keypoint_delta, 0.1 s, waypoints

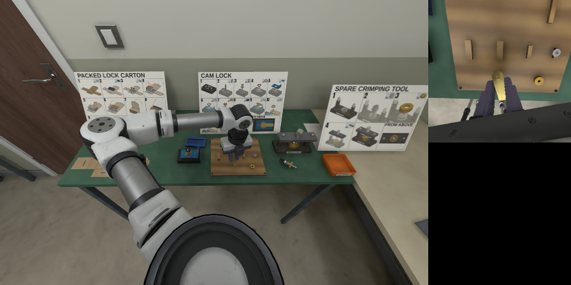R 82 564 390, 0 100 0, 96 0 27, 17. Base. Head 0 50. Camera 633, 0 77 64, 100 0 0

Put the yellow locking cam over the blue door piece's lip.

R470483505519500499481500499 B499500500 E497499
